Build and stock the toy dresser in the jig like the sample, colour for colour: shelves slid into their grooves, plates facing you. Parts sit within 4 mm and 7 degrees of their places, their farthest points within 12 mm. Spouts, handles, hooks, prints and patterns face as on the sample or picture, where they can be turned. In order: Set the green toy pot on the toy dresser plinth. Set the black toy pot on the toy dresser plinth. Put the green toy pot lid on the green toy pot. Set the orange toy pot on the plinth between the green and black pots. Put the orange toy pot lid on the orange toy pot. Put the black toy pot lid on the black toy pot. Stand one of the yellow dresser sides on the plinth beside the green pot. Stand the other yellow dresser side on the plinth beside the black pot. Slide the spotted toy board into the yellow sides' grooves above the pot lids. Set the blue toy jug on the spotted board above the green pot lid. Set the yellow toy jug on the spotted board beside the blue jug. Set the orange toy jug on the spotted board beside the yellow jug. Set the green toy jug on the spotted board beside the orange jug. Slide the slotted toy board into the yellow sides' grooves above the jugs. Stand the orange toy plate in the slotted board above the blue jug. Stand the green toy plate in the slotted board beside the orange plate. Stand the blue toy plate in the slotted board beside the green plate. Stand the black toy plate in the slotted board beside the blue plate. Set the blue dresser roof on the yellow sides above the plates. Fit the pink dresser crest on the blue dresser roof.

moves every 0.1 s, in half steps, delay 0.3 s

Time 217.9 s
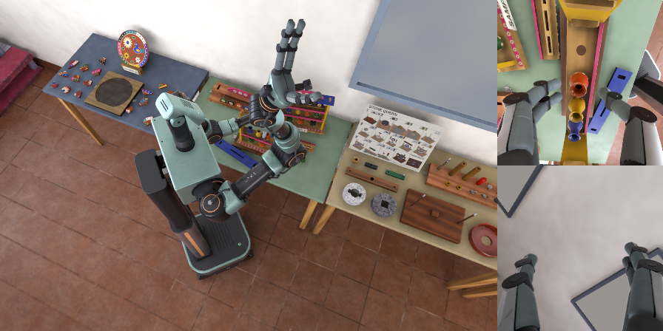C563 R522614365532407480478472593126t500425646i512574647m488574647e526743387 L516900502501600501460501408058t500538645i512463646m488464646e442843470

L416508435500528502500
L420520438500528502500
L429526443498524502500
L442524453498520502500
L456518467498514502500
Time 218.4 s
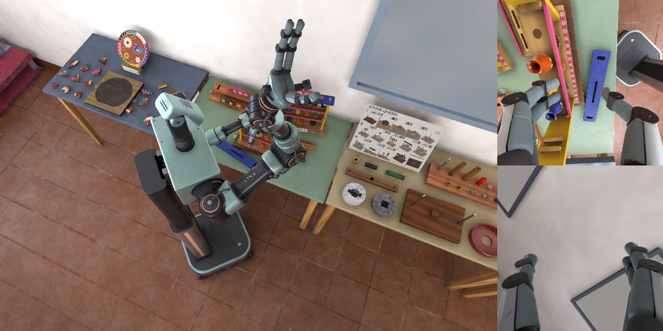C563 R521614365532407480478472593126t500425646i512574647m488574647e526743387 L500895490502600501443502418061t500540645i512462647m488462646e426848459

L473510478498508502500
L485504490
L494500497500502500500
hold
hold
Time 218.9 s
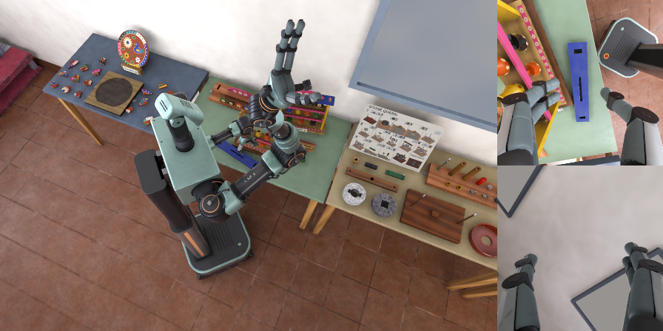C563 R521614364532407480478472593126t500425646i512574647m488574647e526743387 L486901479500600499430500429061t500540645i512462647m488462646e413849448

B500500499
B503499492
B508498478
B514497463
B518496450
B522494439
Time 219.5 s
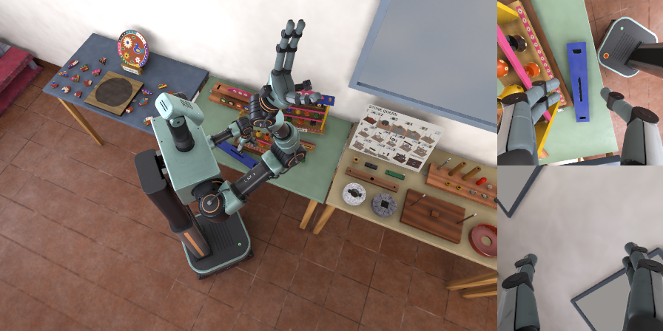C563 R521614364532407480479472594126t500425646i512574647m488574647e526743386 L486901478501600499429500430061t500540645i512462647m488462646e413848447

B524493431
B525493429
B525493430
B523493434
B521494441
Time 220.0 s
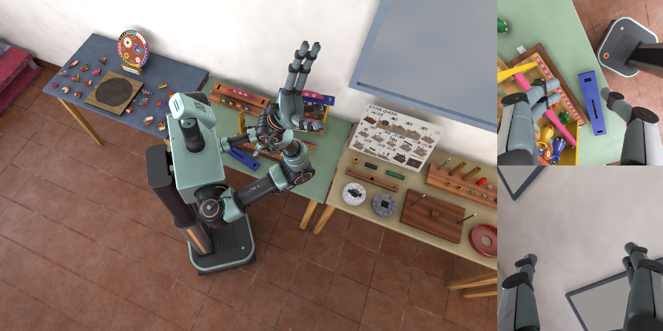C563 R525614347528407474497472596126t500425646i512574647m488574647e533743367 L512901466500600499417500445061t500540645i512462647m488462646e434849449

B516496453
B512497466
B506498482
hold
hold
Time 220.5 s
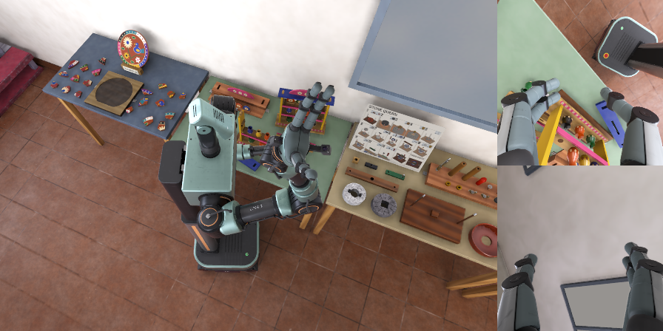C563 R523615324521407468519472594126t500425646i512574647m488574647e536743344 L538901443500600500406500465061t500540645i512462647m488462646e458848446

hold
hold
hold
hold
hold
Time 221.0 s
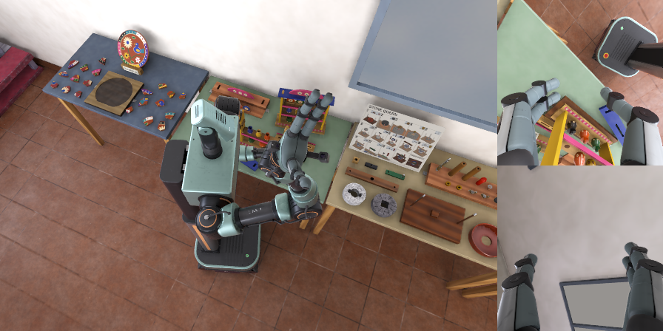C563 R521614322520407468522472593126t500425646i512574647m488574647e536743340 L541901440500600499405500468061t500540645i512462647m488462646e461848445

hold
hold
R494498501 L501500506500506500500
L508506513500512500500
L519512523502522500500
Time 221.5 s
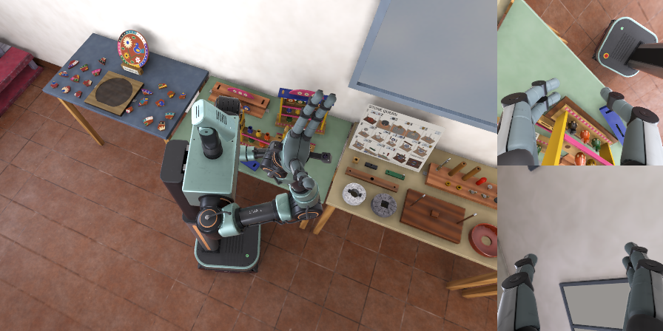C563 R522615322520408468522472593126t500425646i512574647m488574647e536743340 L541901440500600499405500468061t500540645i512462647m488462646e462848445

L526518532502532500500
L534524543500544500500
L537528552500550500500
L538528556500552500500
L539528554500552500500
